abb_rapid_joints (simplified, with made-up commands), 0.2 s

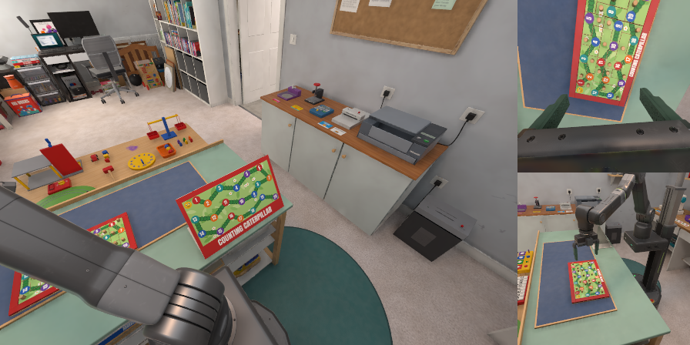R joints -39 53 56 0 71 113, 592 360 993, 0 0 -100, -96 -28 0, 110. Torso joints 492. Base. Head -38 44. Camera -109 -41 1544, 58 -45 -68, -61 -79 0
MoveAbsJ [-39.3,52.7,55.8,0.2,71.3,113.3], v10, fine, tool0;
g_MoveTo 110.0;
Set_torso [492.2];
Set_base [0.0,0.0,0.0];
Set_head [-37.6,43.5];

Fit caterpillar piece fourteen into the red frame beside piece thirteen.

Stop;
